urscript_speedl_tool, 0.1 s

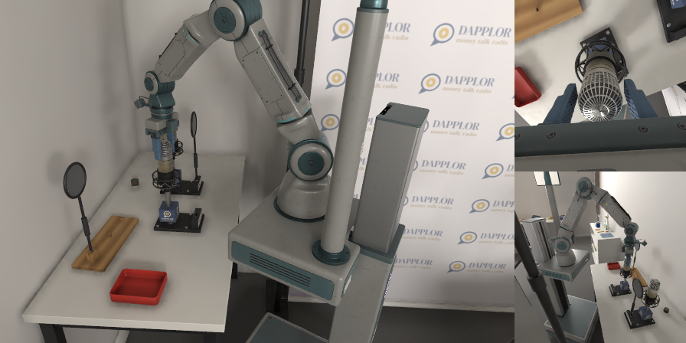R -273 509 1075, -1 100 -1, 39 1 92, 59. Base. Camera 786, 2 47 88, 100 -4 0

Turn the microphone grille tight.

speedl(in_tool([0.002, 0.007, -0.008, -0.08, 0.00, -1.24]), a=5)
rq_move(117)
set_base([0.000, 0.000, 0.00])
